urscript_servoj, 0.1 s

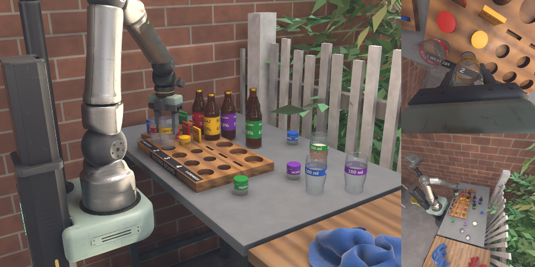R joints -21 4 17 129 -2 47 9, 321 215 99, 0 0 -100, 50 -86 0, 55. Torso joints 413. Base. Camera -235 -1000 522, 47 83 -32, 86 -50 -3
servoj([-0.3751, 0.0756, 0.2884, 2.2490, -0.0268, 0.8236, 0.1544])
rq_move(128)
set_torso([0.413])
set_base([0.000, 0.000, 0.0000])

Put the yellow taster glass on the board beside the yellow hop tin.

servoj([-0.3762, 0.0846, 0.2884, 2.2558, -0.0306, 0.8078, 0.1586])
rq_move(137)
